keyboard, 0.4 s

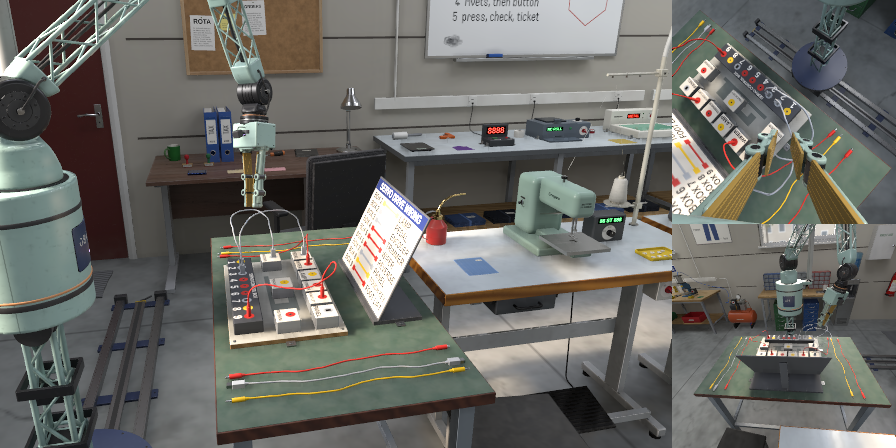R -265 525 1710, -2 96 -27, -73 17 66, 28. Base. Camera 1556, 0 34 94, 100 0 0

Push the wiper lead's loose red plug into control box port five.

> a31 r4 w40 k3 e13 j10
